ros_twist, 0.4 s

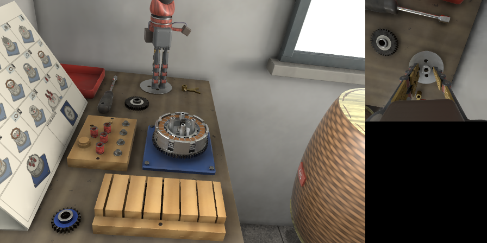R 645 -286 851, 0 0 -100, 46 -89 0, 42. Base. Camera 432 551 1256, 11 -83 -55, -97 -20 12

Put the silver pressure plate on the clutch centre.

twist: {linear: {x: 0.001, y: -0.001, z: -0.001}, angular: {x: 0.00, y: 0.00, z: 0.00}}
gripper: {position: 0.012}
cmd_vel: {linear: {x: 0.000, y: 0.000}, angular: {z: 0.000}}
